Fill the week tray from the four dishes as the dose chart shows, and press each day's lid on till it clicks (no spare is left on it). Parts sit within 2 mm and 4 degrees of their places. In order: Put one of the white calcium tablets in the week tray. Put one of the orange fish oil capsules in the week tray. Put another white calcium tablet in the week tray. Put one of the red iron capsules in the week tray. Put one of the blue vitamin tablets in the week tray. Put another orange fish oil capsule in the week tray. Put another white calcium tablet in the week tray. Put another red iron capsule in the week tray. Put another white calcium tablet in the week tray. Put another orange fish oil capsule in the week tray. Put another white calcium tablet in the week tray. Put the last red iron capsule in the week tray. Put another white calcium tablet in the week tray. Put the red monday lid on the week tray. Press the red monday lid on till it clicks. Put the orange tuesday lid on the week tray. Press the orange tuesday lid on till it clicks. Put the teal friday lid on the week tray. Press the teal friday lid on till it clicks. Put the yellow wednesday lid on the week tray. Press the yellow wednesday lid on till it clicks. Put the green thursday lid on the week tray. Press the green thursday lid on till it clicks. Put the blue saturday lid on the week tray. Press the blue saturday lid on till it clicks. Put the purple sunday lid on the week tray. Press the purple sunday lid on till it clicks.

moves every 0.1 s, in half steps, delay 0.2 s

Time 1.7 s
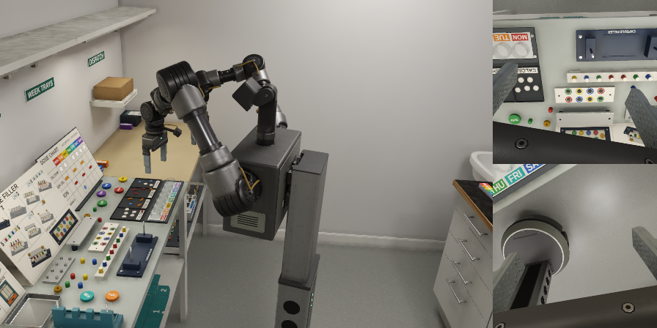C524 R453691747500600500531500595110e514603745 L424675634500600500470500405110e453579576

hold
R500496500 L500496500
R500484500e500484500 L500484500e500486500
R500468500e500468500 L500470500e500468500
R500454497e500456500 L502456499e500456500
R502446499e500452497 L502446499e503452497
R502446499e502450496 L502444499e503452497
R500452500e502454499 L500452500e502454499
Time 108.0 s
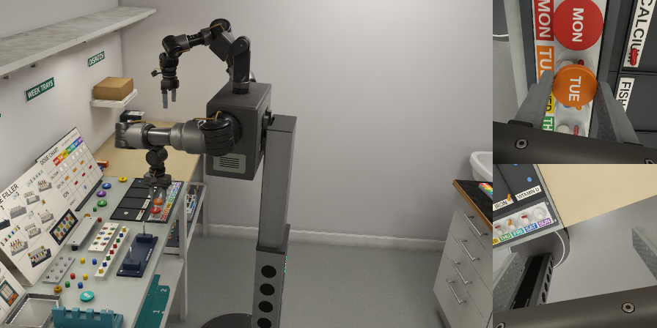C524 R414661784500600500519500598110e474573790 L414742686500600500403500522042e400646634

L500512497
L500510500
L500506500
hold
hold
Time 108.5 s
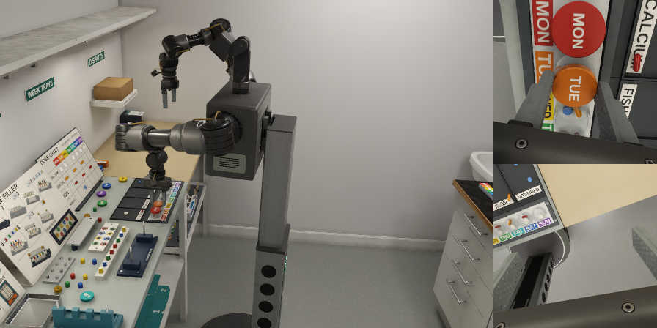C524 R414661784500600500519500598110e474573790 L415745686500600500402500522042e400648634

L500502500500500500511
hold
hold
hold
L500494500
L500482500
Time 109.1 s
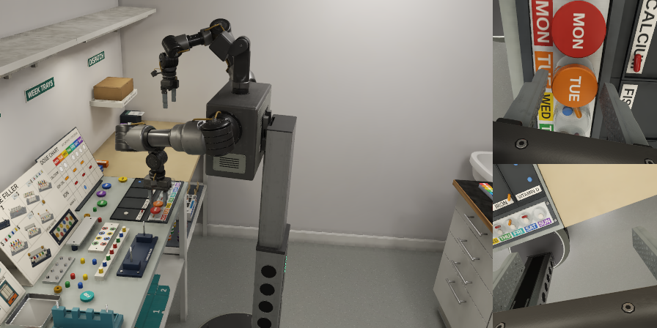C524 R414661784500600500519500598110e474573790 L414745686500600500402500522053e400648634

L500478500
L500486500
hold
hold
L500500500500500500469
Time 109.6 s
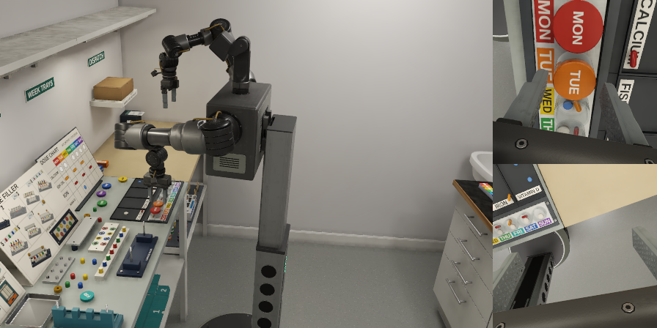C524 R414661784500600500519500598110e474573790 L414742686499600500403499522053e400646634

hold
hold
hold
hold
hold
L502502499
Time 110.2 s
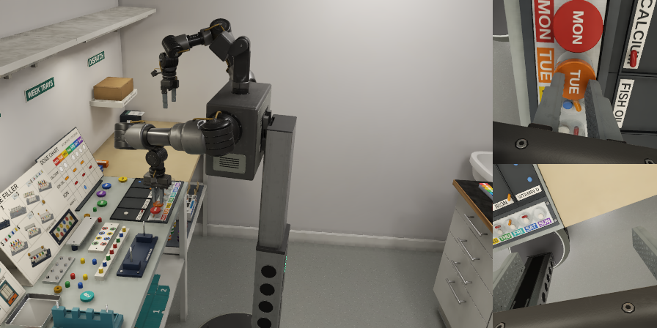C524 R414661784500600500519500598110e474573790 L414742686500600500402500522022e400646634

L502510499
L502518499
L500520500
L499524498
L499532498
L499534498
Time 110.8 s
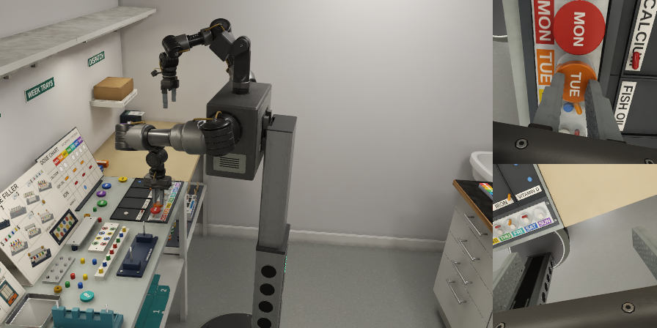C524 R414660784500600500519500598110e474573790 L415744686500600500402500522022e400647634

L499536498
hold
hold
hold
L498502494
L496470485500502500500
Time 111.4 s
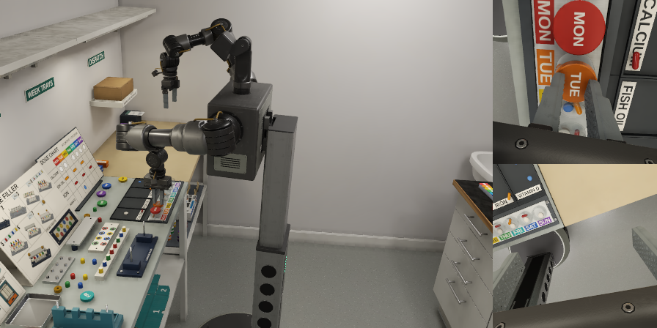C524 R415660784500600500519500598110e474573790 L415744686499600500402499522022e400647634

L486448452500510500500
L479438416500522500536
L478444393500532500500
L477446389500540500500e460444397
L474454391500544500500e469448398
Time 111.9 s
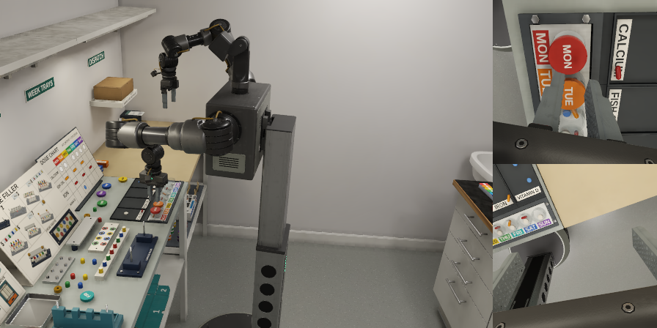C524 R413661785500600500519500598110e474573790 L412734675499600500405500532027e395642625

L472462393499544498500e476454394
L472474393499542498500e484462391
L471482385499542498500
L472490383500544500500
L473492381500544500500
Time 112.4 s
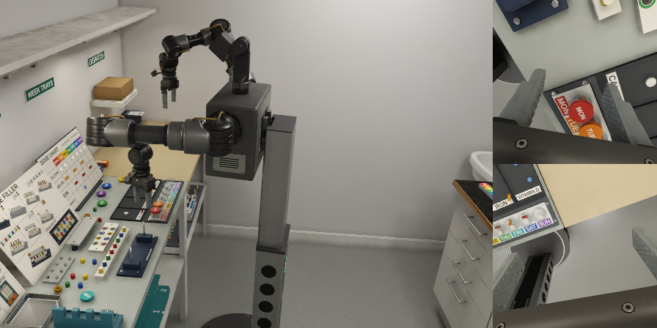C524 R413661784500600500519500598110e474573790 L405725647500600500424499565058e388629598

L473496381499542498500
L470500384497542500500e522486384
L471504385498544501500e531490385
L471504385500544500500e539490386
L471504385500542500500
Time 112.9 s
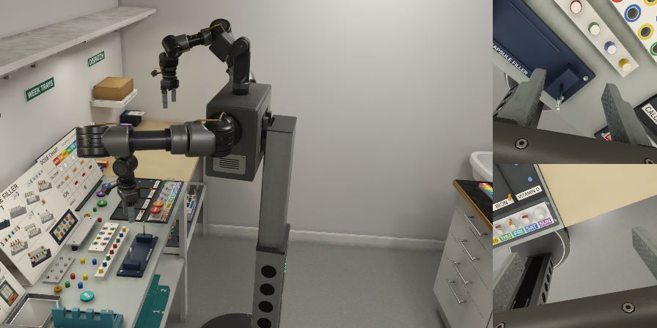C524 R414661784500600500519500598110e474573789 L399723616500600500453500588058e391625567

L472504383500542500500
L472504383500544500500
L473504384498544501500
L471504385498544501500
L471504385498544501500
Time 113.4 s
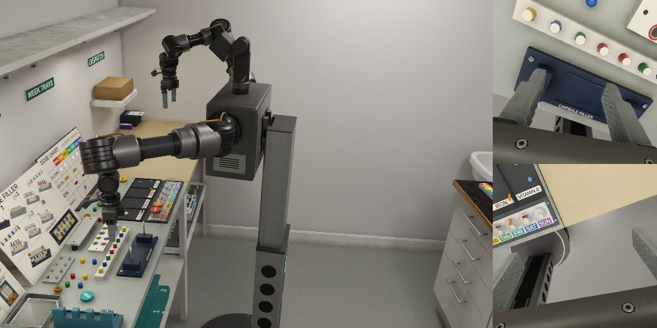C524 R414660784500600500519500598110e474573790 L392724587500600500489500599058e404624538

L472504383500544500500
L473508384500544500500
L473524394500542500500
Re500498500 L477544407498542501500e531532474
L481564427498538501500e514542488
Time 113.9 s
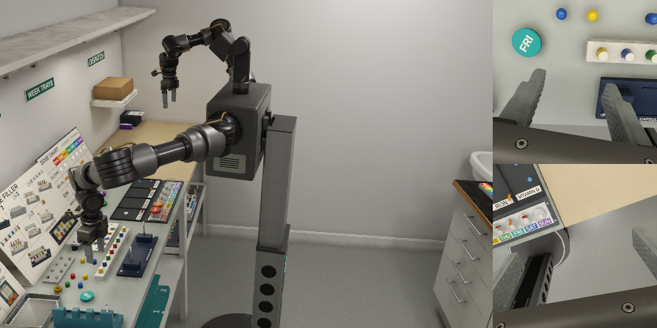C524 R414661784500600500519500598110e474573790 L385726557500600501527499596058e420625520

L488572445498530501500
L491560471498518501500
L497544487
L499522498
hold
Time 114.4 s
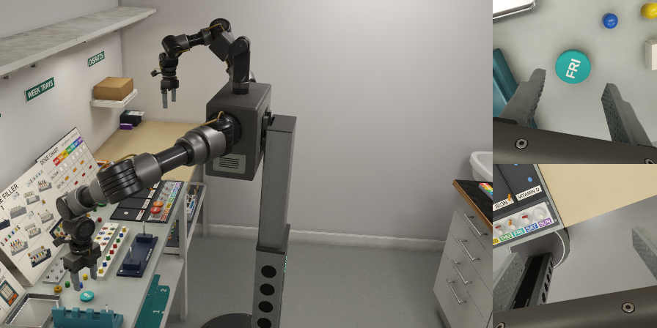C524 R414661784500600500519500598110e474573790 L382741542500600500550500587058e423633517

hold
hold
L500500500
L500512497
L500530497500502500500
L502542499
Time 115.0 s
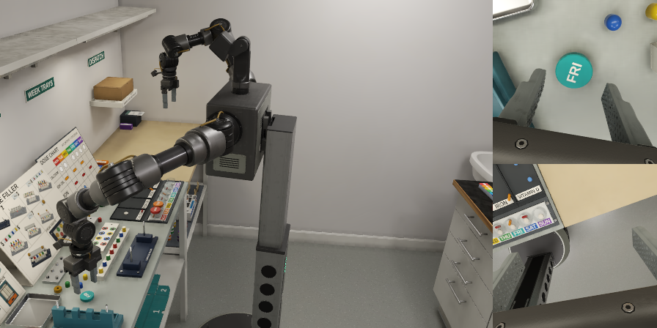C524 R414661784500600500519500598110e474573790 L382743542500600500550500587058e423634518

L502540499
L500530500
L500518500
L500508500
hold
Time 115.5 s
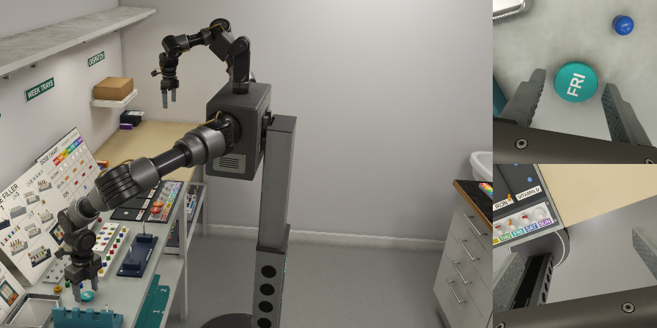C524 R414661784500600500519500598110e474573790 L382751542500600500551500586058e421639520

hold
L500500500500500500474
hold
hold
hold
hold
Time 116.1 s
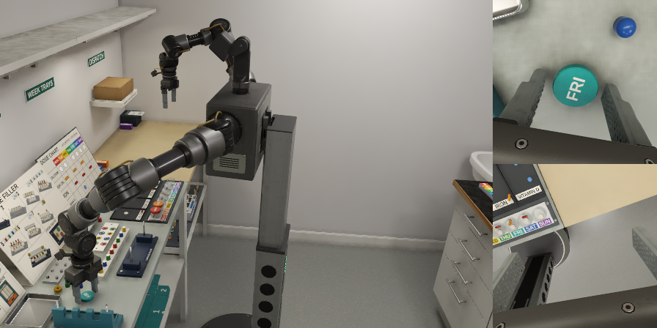C524 R414661784500600500519500598110e474573790 L382752542500600500551500586050e420640521

hold
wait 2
L501476502
L502452506
L505428522
L512418539500502500500
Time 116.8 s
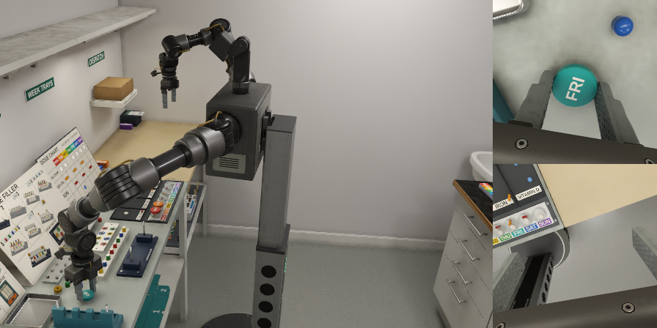C524 R413661784500600500519500598110e474573790 L382749542500600500551501586042e421639520

L513410552e500456494
L514412556
L516426565500502497500
L519444575
L522464588502502499500
